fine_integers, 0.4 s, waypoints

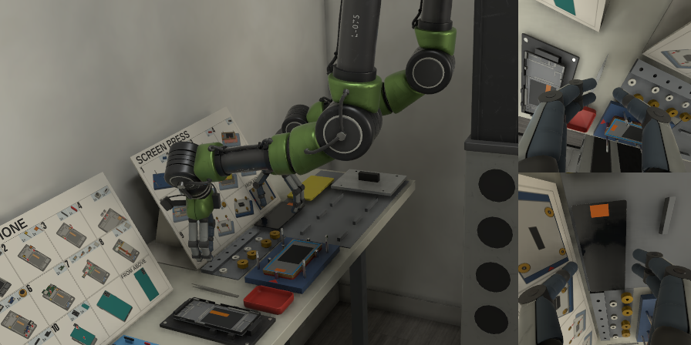R 481 -161 847, 0 1 -100, -100 0 0, 79, tips 0 -48 145, 12 48 147, -12 47 147. L 465 207 893, 0 0 -100, 31 -95 0, 23, tips 0 21 146, 12 -20 147, -12 -20 147. Base. Camera -354 1346 1599, 47 -80 -36, -87 -48 -8
48075,-16097,84670,-22174,22248,106,7860,0,-4828,14528,1151,4759,14659,-1152,4724,14671,46518,20705,89332,31014,4878,11,2316,0,2056,14559,1151,-1975,14691,-1152,-1964,14662,0,0,0

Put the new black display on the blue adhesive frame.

48134,-16140,82185,-22164,22244,-1,7788,0,-4807,14530,1151,4778,14661,-1151,4751,14681,46529,20720,89330,31011,4877,10,2330,0,1980,14552,1152,-1949,14684,-1151,-1976,14657,-14,-1,0
